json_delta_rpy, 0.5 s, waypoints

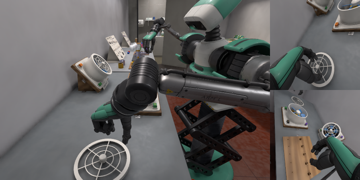R 311 -342 1059, 3 3 -100, 79 61 4, 17, tips 15 31 125, 24 63 126, 7 63 125, -10 40 66, -21 39 59. L 546 360 959, -1 -1 -100, -68 74 0, 46, tips 15 -16 125, 23 -76 126, 6 -77 125, -10 -40 66, -21 -39 60. Camera 523 656 1237, -9 -90 -43, -99 11 -1

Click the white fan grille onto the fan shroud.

{"right": {"position": {"x": -8.0, "y": -16.2, "z": -6.1}, "rotation": {"roll": -0.9, "pitch": 1.0, "yaw": -3.7}, "thumb": {"thumb_x": 0.0, "thumb_y": -0.8, "thumb_z": 0.0}, "middle": {"middle_x": 0.0, "middle_y": 0.1, "middle_z": 0.0}, "ring": {"ring_x": 0.0, "ring_y": 0.1, "ring_z": 0.2}, "little": {"little_x": 0.1, "little_y": 0.6, "little_z": -0.8}}, "left": {"position": {"x": 50.3, "y": 1.4, "z": -49.5}, "rotation": {"roll": 0.2, "pitch": -0.6, "yaw": -2.5}, "grip": 0.32, "thumb": {"thumb_x": 0.0, "thumb_y": -8.1, "thumb_z": -0.5}, "index": {"index_x": 0.0, "index_y": 6.8, "index_z": 0.0}, "middle": {"middle_x": 0.0, "middle_y": 6.6, "middle_z": 0.0}, "ring": {"ring_x": -0.1, "ring_y": -0.2, "ring_z": -0.4}, "little": {"little_x": -0.5, "little_y": 0.2, "little_z": -0.8}}}
